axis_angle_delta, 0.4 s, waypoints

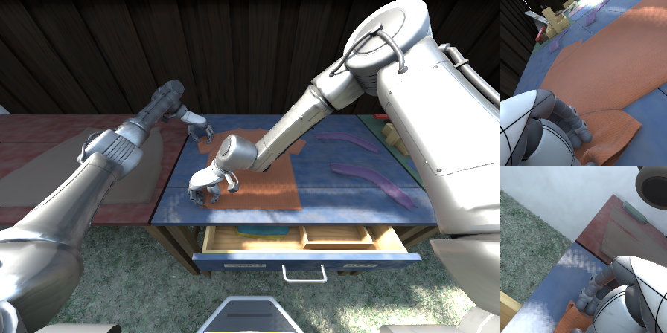R 455 147 816, 0 1 -100, 0 100 1, 25, tips 16 33 132, 24 72 135, 7 76 135, -11 74 132. L 793 231 816, 0 -1 -100, -10 99 -1, 27, tips 16 -33 132, 24 -75 135, 6 -77 134, -11 -76 131. Base. Head 0 45. Camera 137 1 1302, 70 0 -71, 0 -100 0

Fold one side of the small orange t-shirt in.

right position: 0.0 -0.4 -0.2; rotation: 0.58 -0.08 -0.81 0.7; gripper: 0.0; thumb: 0.2 2.6 -0.8; index: -0.1 -1.7 -0.4; middle: 0.0 -1.2 -0.3; ring: 0.0 -0.6 0.0
left position: 0.1 -0.5 -0.2; rotation: -0.91 0.41 0.02 0.2; gripper: 0.0; thumb: 0.3 -2.4 -0.7; index: -0.1 1.7 -0.4; middle: 0.0 1.3 -0.2; ring: 0.0 0.8 0.0
base: 0.1 0.0 0.0
head: -0.2 -0.1
